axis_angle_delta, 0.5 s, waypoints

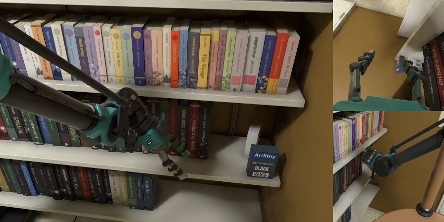R -24 685 127, 47 47 -75, -70 71 0, 81. Camera 456 271 722, -68 50 -54, 59 80 0

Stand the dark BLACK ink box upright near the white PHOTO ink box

position: 5.2 19.0 -4.7; rotation: 0.65 -0.54 0.53 17.5
